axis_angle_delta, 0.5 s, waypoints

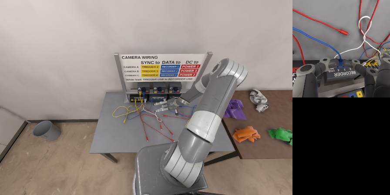R 574 -132 87, 40 29 -87, -15 96 25, 8, tips 0 -19 159, 30 122 160, 0 13 160, -30 126 155. Base. Camera 14 145 988, 61 -9 -79, -14 -99 0

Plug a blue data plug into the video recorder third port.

position: 0.6 3.0 -0.9; rotation: -0.60 0.01 -0.80 6.7; gripper: 0.0; thumb: 0.0 1.2 -0.7; index: 0.0 0.0 0.0; middle: 0.0 -1.9 -1.1; ring: 0.0 0.0 0.0
base: 0.0 0.0 0.0
